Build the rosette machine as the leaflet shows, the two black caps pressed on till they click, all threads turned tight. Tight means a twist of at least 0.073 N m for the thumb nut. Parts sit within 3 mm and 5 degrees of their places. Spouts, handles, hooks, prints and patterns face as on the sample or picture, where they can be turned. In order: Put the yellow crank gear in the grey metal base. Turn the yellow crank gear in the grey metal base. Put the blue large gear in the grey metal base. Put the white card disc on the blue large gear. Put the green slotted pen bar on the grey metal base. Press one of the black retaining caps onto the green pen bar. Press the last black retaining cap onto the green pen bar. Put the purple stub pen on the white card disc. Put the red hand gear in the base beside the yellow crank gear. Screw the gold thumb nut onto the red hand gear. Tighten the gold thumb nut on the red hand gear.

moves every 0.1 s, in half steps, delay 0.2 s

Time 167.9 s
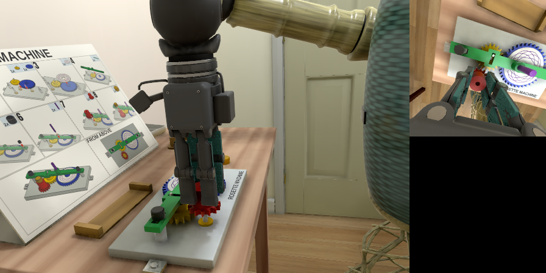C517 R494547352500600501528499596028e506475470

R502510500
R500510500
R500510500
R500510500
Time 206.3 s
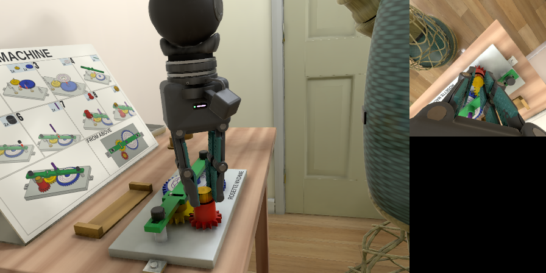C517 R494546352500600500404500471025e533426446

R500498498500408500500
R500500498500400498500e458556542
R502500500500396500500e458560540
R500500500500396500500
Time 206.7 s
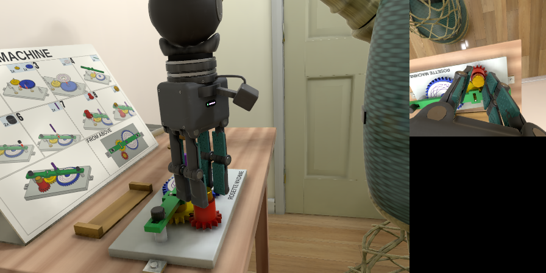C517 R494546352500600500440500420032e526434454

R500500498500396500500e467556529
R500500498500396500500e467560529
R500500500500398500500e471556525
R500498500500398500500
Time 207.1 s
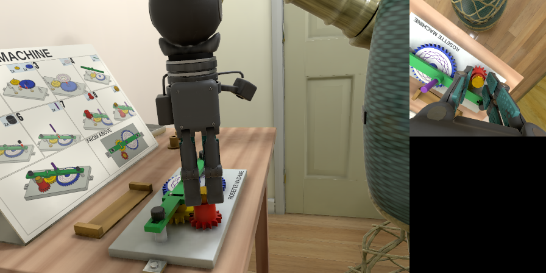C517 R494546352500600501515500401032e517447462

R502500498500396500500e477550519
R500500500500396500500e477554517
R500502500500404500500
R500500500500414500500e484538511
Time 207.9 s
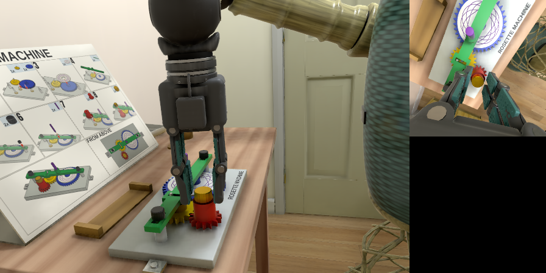C517 R494546352500600500600500496032e508467469

R500500500500560500500e510474494
R500500500500578500500e512468491
R500500500500592500492e515458487
R500500500500602500500e519452485
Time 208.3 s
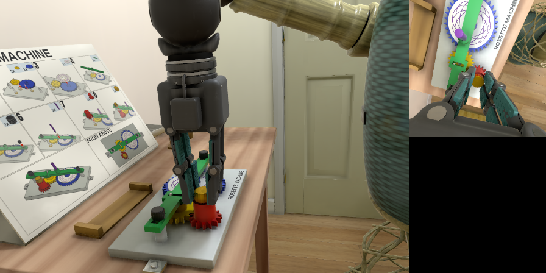C517 R494546352500600500595500469022e509465469

R500500500502604500500e523450481
R500500502502598500500
R500500502502574500500e519462485
R500500502502548500500
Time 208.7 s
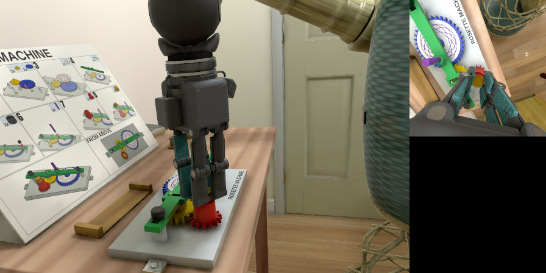C517 R494546352501600500547500412021e513455466

R500500502500536500500
R500500500500496500500e498502500
Re494512504
hold
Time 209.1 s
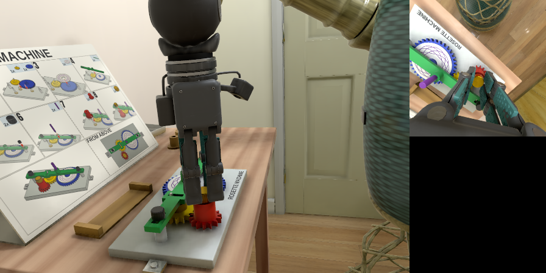C517 R494546352500600500515500401021e517449463

hold
R500500500500500500500
hold
R500500500500508500500
R500500500500518500500
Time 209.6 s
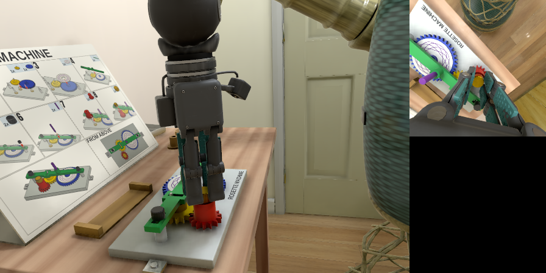C517 R494546352501600500522500403021e516450463

R500500500500524500500e506490496
R500500500500524500500
R500500500500518500500
hold
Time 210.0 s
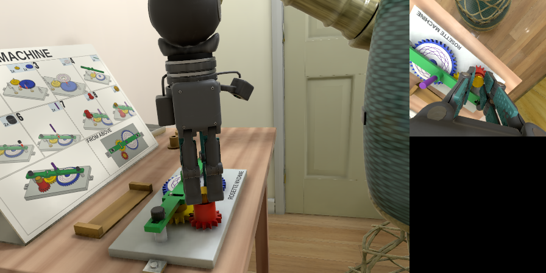C517 R494546352501600500511500401021e517448463

hold
R500500500500510500500
R500500500500522500500
R500500500500528500500e506488496
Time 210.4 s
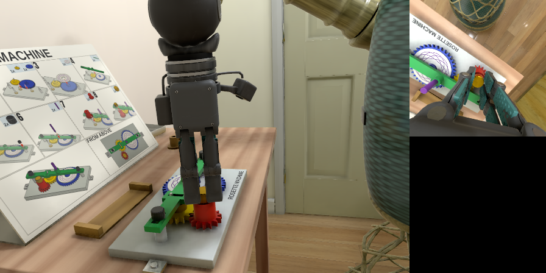C517 R494546352501600500503500400021e518447462

R500500500500526500500
R500500500500518500500
hold
hold
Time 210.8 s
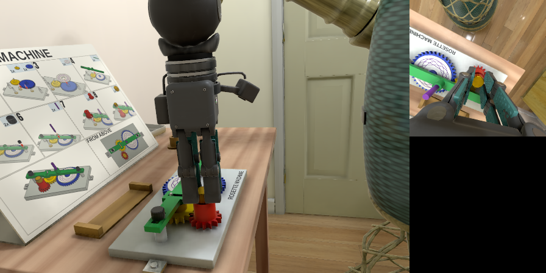C517 R494546352501600500488500401022e519445461

R500500500500504500510
hold
hold
hold
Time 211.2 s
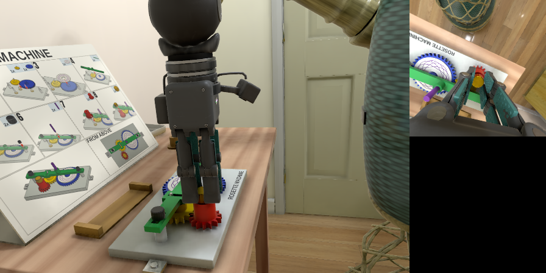C517 R494546352500600500486500401022e519444461

hold
hold
R500494500
R500486500
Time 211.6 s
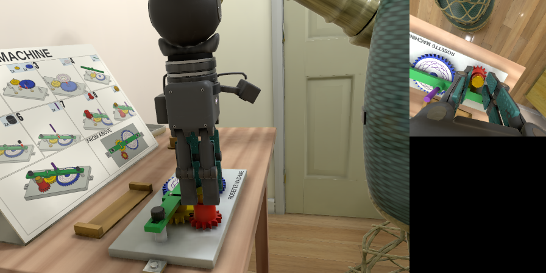C517 R494546352500600500484500401032e519444461

R500472500
R500456500500500500539e508488510
R500438500e513482511
R500430502e519476511
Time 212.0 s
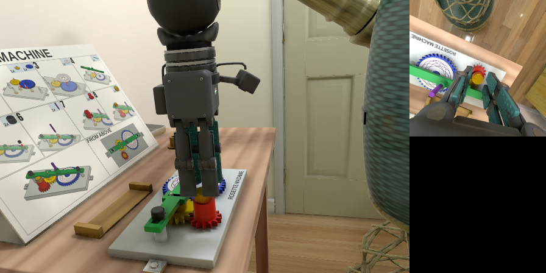C517 R494541352500600500484500401032e520442461

R500428500e518476509
R500434500e516478505
R500448500e512482503
R500462500e508490502
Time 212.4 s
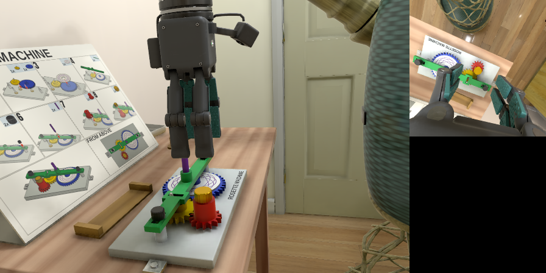C517 R494526352500600499484500401071e524438464

R500476498
R500488500
hold
hold
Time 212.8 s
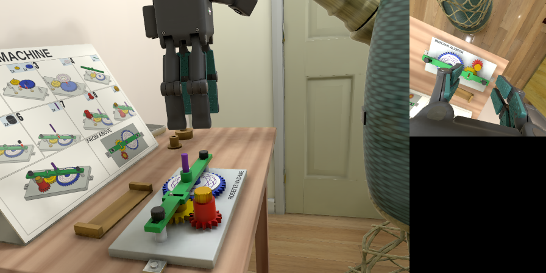C517 R494519352500600500484500401071e526435465

hold
hold
hold
hold
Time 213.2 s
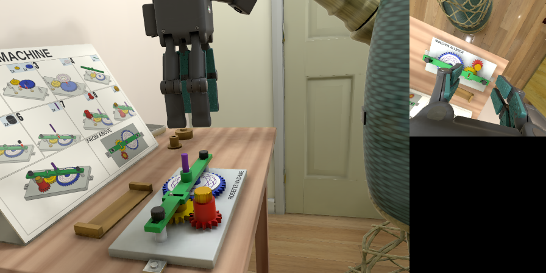C517 R494518352500600500484500401071e526435465

hold
hold
hold
hold
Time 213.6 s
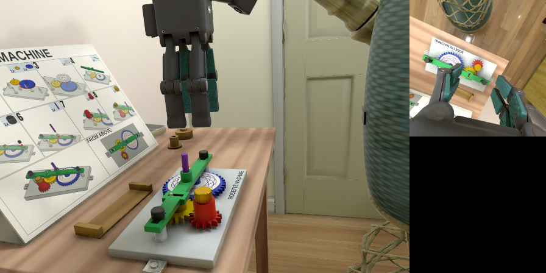C517 R494519352500600500484500401071e526435465

done
